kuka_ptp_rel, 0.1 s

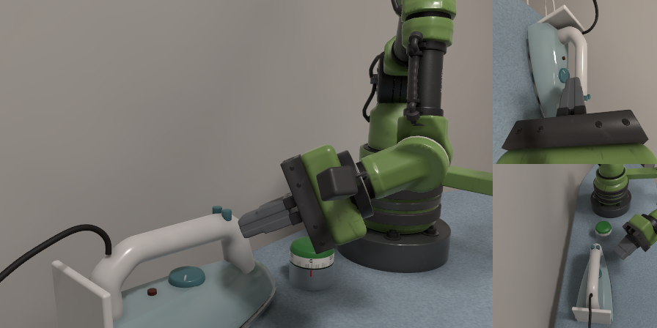R joints -32 53 111 109 -77 105, 364 34 1034, 60 -69 -39, 11 -42 90, 0. Camera 722 374 1221, -69 -68 -25, -70 72 0

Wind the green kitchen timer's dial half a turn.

PTP_REL {A1 0.58, A2 -2.04, A3 3.53, A4 -5.38, A5 2.66, A6 0.64}
